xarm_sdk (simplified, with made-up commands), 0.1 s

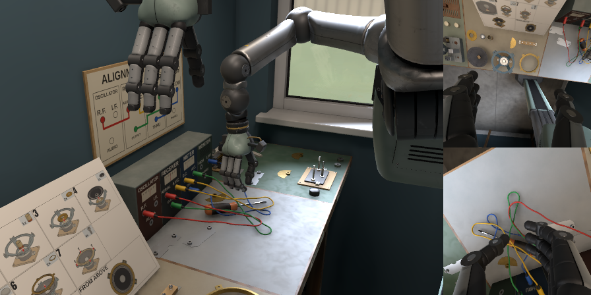R 446 -180 128, -13 6 -99, 39 92 0, 26, tips 0 -23 145, 23 21 146, 0 21 147, -23 21 147. L 402 272 494, 0 0 -100, 0 -100 0, 126, tips 0 76 145, 23 -74 147, 0 -74 147, -23 -74 147. Base. Camera 139 767 622, 34 -87 -37, -93 -36 0
right.set_servo_cartesian([446.4, -179.8, 127.6, 180.0, -8.2, 157.2])
right.set_gripper_position(177)
right.move_thumb(0.0, -22.6, 144.8)
right.move_index(23.0, 21.0, 146.3)
right.move_middle(0.0, 21.4, 146.6)
right.move_ring(-23.0, 21.1, 146.7)
left.set_servo_cartesian([402.0, 272.2, 494.5, 179.9, 0.1, 0.1])
left.set_gripper_position(850)
left.move_thumb(0.0, 75.7, 144.9)
left.move_index(23.0, -74.1, 146.5)
left.move_middle(0.0, -74.1, 146.5)
left.move_ring(-23.0, -74.1, 146.5)
base.move(0.0, 0.0, 0.0)

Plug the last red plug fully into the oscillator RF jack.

right.set_servo_cartesian([417.9, -222.0, 111.0, 180.4, -11.3, 152.7])
right.move_thumb(0.0, -22.4, 144.8)
right.move_index(23.0, 21.2, 146.2)
right.move_middle(0.0, 21.9, 146.4)
right.move_ring(-23.0, 21.2, 146.6)
left.set_servo_cartesian([401.9, 271.8, 494.5, 180.0, 0.2, 0.1])
base.move(0.1, 0.1, 0.0)
